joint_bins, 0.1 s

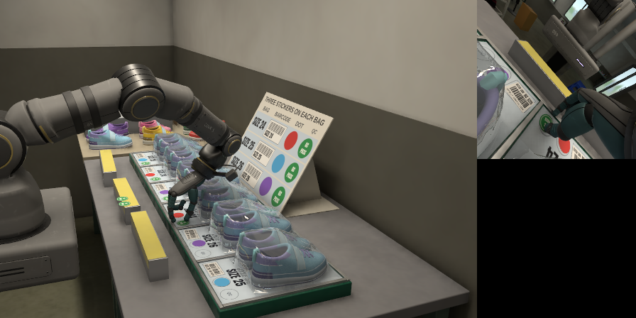R joints 2 67 34 67 -16 91 -152, 425 144 16, -7 0 -100, -100 -4 7, 8, tips 13 28 105, 12 60 105, 6 37 62. Torso joints 583. Base. Camera 168 -901 505, 34 89 -30, 93 -36 1

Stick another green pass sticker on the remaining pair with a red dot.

129 129 128 129 128 127 127 52 128 128 128 128 129 128 128 128 128 128 128 128 128
